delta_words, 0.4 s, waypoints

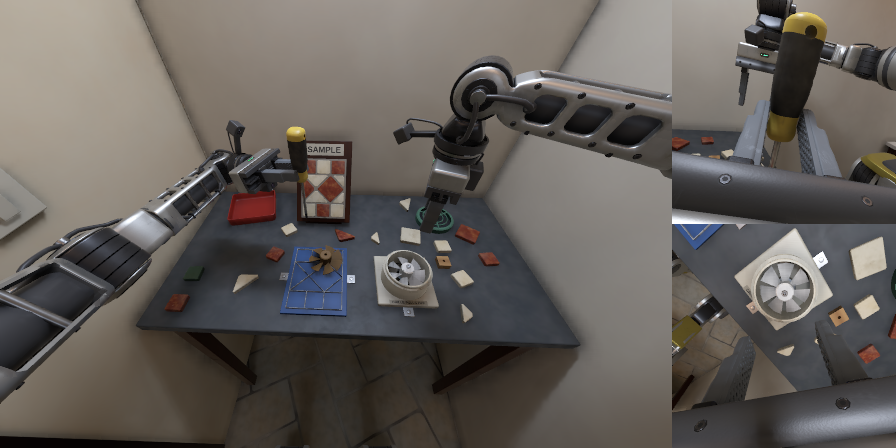R 176 285 311, -1 100 0, 40 1 91, 56. L -75 232 377, 89 -22 -39, -40 0 -92, 27. Base. Head 0 45. Camera 525, 0 71 71, 100 0 0

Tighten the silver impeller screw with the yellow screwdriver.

R tipaway 0 L right 143 down 59 near 32 tipaway 0 close 27 B500500500
